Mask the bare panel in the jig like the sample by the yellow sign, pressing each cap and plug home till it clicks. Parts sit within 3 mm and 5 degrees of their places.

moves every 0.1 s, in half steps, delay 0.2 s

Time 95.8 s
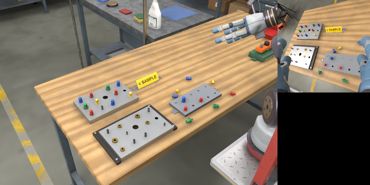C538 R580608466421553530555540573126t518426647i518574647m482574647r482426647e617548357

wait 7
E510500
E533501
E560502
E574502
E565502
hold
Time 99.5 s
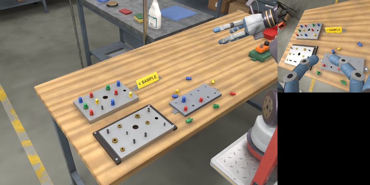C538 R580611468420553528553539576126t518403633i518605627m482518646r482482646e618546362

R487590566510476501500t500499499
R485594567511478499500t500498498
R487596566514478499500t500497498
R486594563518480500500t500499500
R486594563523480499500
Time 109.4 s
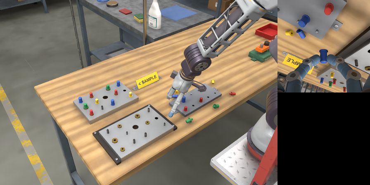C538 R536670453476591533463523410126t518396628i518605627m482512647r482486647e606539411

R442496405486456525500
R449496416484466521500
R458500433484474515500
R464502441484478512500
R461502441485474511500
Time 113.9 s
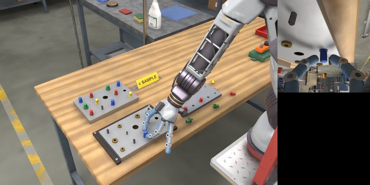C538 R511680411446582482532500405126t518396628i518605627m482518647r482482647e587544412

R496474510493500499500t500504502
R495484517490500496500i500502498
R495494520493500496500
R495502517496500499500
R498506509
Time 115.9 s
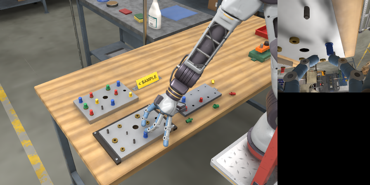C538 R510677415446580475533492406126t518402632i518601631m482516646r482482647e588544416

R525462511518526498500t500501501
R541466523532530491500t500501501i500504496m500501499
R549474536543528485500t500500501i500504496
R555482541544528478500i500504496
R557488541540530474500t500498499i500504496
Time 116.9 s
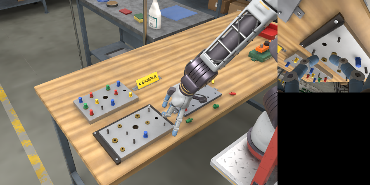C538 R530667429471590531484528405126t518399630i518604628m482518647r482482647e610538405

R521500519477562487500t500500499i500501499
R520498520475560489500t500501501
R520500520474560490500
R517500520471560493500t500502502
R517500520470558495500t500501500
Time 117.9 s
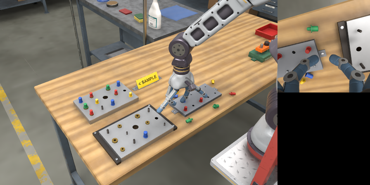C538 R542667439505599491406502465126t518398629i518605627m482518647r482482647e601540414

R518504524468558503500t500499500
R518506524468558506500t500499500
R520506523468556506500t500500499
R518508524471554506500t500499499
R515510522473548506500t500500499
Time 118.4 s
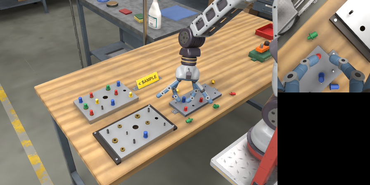C538 R546668444489592462402496517126t518398630i518605627m482518647r482482647e601542423

R514512515479538505500t500501501
R509516511485528502500t500501501
R504510504490516499500
R501506501496506499500t500499499
R500500500t500498499
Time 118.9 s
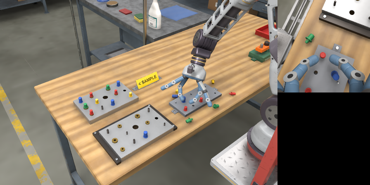C538 R549671449470582451414499551126t518399630i518605627m482518647r482482647e602544433

hold
R500500500t500499499
R498514496
R500528492
R498532490t500501500
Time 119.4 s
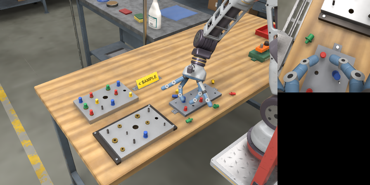C538 R549671449470582451415500552126t518397629i518605627m482518647r482482647e601544434

R498528493
R497522495t500501501
R498516496t500502501
Rt500501501
hold
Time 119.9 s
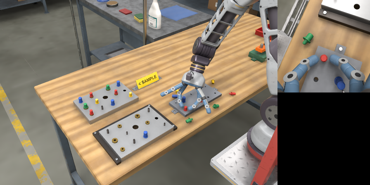C538 R548678447470582451415500552126t518398629i518605627m482518647r482482647e598547438

R500500500t500501500
Rt500500501
Rm500495500r500505500
Rt500501500m500493499r500507500
Rt500499498m500492499r500507499
Rt500499499m500492499r500508499
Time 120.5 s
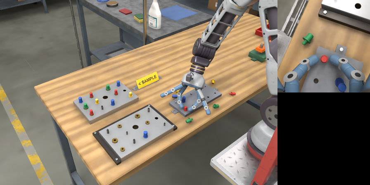C538 R548679446470582451415500552126t518399630i518605627m482517647r482483647e597547438

Rt500501500m500492499r500508498
Rt500501500m500491498r500509498
Rm500490497r500510497
Rt500501501m500488495r500511496
Rt500502501r500512495
Rt500501501m500488495
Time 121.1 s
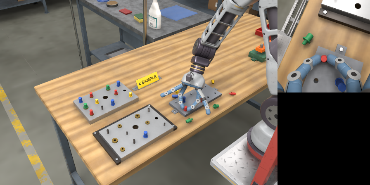C538 R548679446470582451415500552126t518400630i518605627m482512648r482488648e597547438

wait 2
R500486500
R496472499
R472464489507504501500
R445468478510510501500
R417472466510516501500
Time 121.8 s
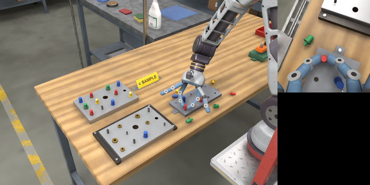C538 R548675446470582451415500552126t518401631i518605627m482512647r482488647e599546436

R399482463508520500500
R389486459506524500500
R384492458503528500500
R384494458499532501500
R383496460497534503500
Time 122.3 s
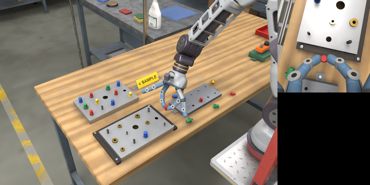C538 R523670437464586464425496566126t518401631i518605627m482512647r482488647e596543425

R385500461496536502500
R386502462495536503500
R395502465492536503500
R406504470492534503500
R427508477493526502500
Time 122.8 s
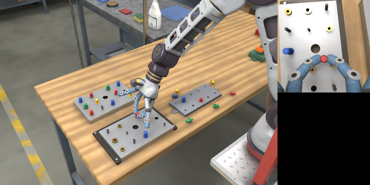C538 R493669427453585474448498586126t518401631i518605627m482512647r482488647e584547420

R447510484496518502500
R471506493497510503500
R491502498499504501500
hold
hold
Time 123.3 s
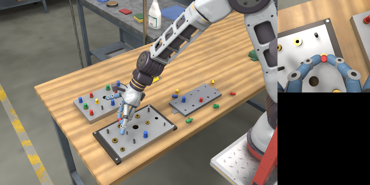C538 R479671422448583479464502593126t518401631i518605627m482512647r482488647e574551418

R497502497
R493502496500500503500
R494504497
R499504499
R501504499
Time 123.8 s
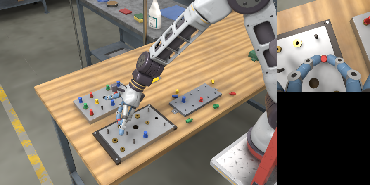C538 R478671422447582479465501594126t518401631i518605627m482512647r482488647e574551418

R501504499
R500506500
R500508500
hold
hold
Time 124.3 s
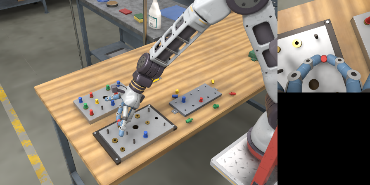C538 R478673422447582479465501593126t518401631i518605627m482512647r482488647e573552418

R500502500
hold
Rt500498499i500499501m500492497r500508497
R500506500m500488495r500513495
R500512500m500483492r500518492
R500514500m500479489r500522490
R501514499503500500500m500477488r500522489
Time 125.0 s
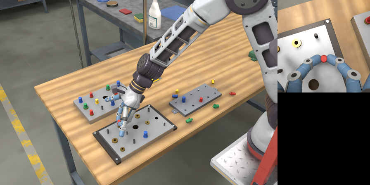C538 R478673422447582479465501594126t518399630i518604628m482512647r482488647e572552418

R501516499r500523489
R500516497
R499518499
R499518499
R500520500
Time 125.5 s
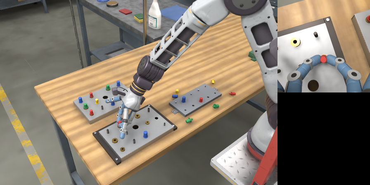C538 R478675422447582480465500594126t518399630i518604628m482511646r482489647e571552418

R500522500
hold
R500520497m500492500r500510498
Rm500488500r500514497
Rm500488500r500517495
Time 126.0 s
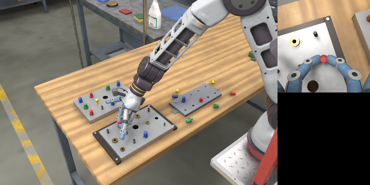C538 R478676422447582480465500594126t518399630i518604628m482511645r482489646e571553418

R499510499m500484497r500519493
R497510500m500480493r500521491
R497508500m500479491r500523488
R497504500
R497502500
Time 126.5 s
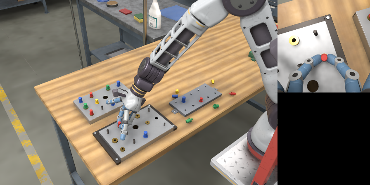C538 R479676422447583480465500594126t518399630i518604628m482511649r482489648e571553418

hold
R497502500
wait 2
Rm500508500r500492500
Rm500513500r500488500
Rm500514500r500486500
Rr500492500
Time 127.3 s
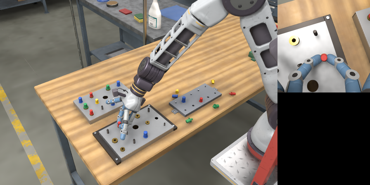C538 R479676422447583480465500594126t518399630i518604628m482512648r482488648e571553418

Rm500499499r500501500
Rm500494499r500505500
Rt500501500m500494499r500505499
Rt500502501m500496499
Rt500502501
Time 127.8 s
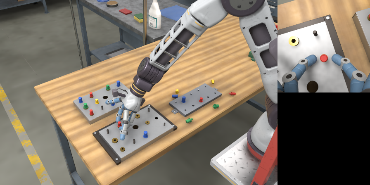C538 R478677422447582480465500594126t518399630i518604628m482522648r482479648e570553418

hold
Rt500501500
hold
R500498500t500502502i500502498
R500484500t500502502
R503470503
R531464517501498501500
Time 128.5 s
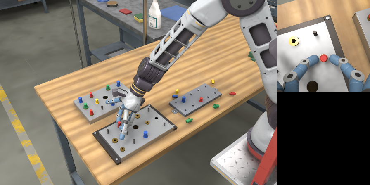C538 R478676422447582480465500594126t518402632i518604628m482518647r482482647e570553418

R561468533501494501500t500501501
R588476549503492500500
R602486560504492498500
R614490565503492497500
R617494564t500499500
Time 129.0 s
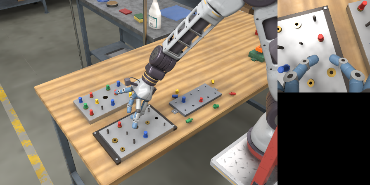C538 R492669430447582479461498592126t518404634i518605627m482518647r482482647e582547419

R618498566
R617500567t500498499
R618502569499502499500t500497498
R617502567499504499500t500497497
R610504563499506501500t500497497
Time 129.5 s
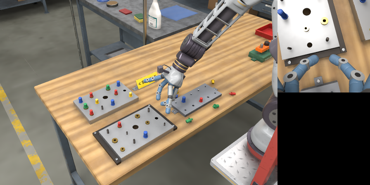C538 R523667447448583478458498591126t518403633i518605627m482518647r482482647e599542422

R598508556499508501500
R575512543497506500500t500500501
R553510531497504497500
R526508518t500499499
Rt500497497
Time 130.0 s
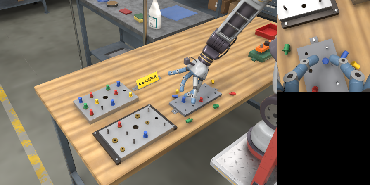C538 R547669461446581479463499593126t518399631i518605627m482518647r482482647e609541426

R500502500
Rt500499499
R500502500
R496514499t500499500
R491528498
R489534498
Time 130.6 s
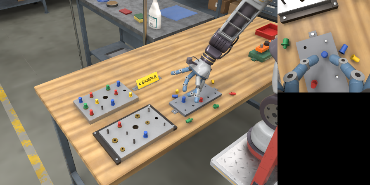C538 R549669463447582479464500593126t518397629i518605627m482518647r482482647e610541428

R491528498
R494520497
R496512499
R497506500
hold
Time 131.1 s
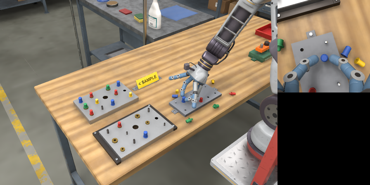C538 R547676462447582479464500593126t518396628i518605627m482518647r482482647e605544434

hold
Rm500495500r500505500
hold
Rm500494500r500505500
Rm500494499r500506499
Rm500493498r500505499
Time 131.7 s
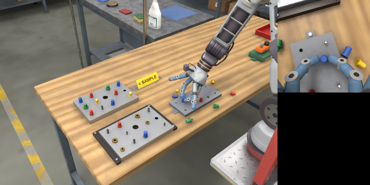C538 R547677462447582479464500593126t518396628i518605627m482515647r482485647e605544435

Rr500506499
hold
hold
hold
R500486500
R496474499
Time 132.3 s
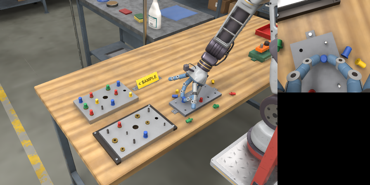C538 R547677462447582479464500593126t518396628i518605627m482513647r482486648e605544434

R474466487503502500500
R448470475506504500500
R427472462506508500500
R414478458503510500500
R404482454501512501500
